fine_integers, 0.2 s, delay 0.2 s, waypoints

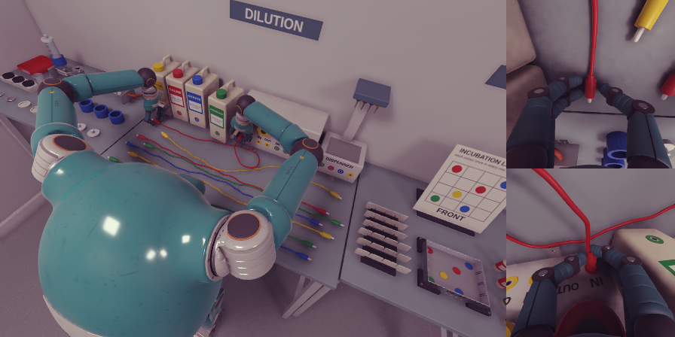R 568 28 49, 24 19 -95, -2 98 20, 4, tips 0 -13 144, 12 4 144, -12 13 146. L 520 434 18, 6 12 -99, -100 4 -6, 23, tips 0 21 145, 12 -20 147, -12 -19 146. Base. Camera -150 -293 784, 61 20 -76, 41 -91 8
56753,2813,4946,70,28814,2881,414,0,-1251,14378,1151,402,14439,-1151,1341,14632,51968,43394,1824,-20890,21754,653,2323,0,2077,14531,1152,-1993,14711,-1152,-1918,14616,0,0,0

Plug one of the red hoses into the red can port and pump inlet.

56747,2813,4945,15,28851,2895,0,0,1785,12466,1152,-1823,13126,-1152,-1464,13224,52048,43242,1607,-20878,21757,632,891,0,1341,14525,1152,-1125,14649,-1151,-1238,14618,-16,40,0
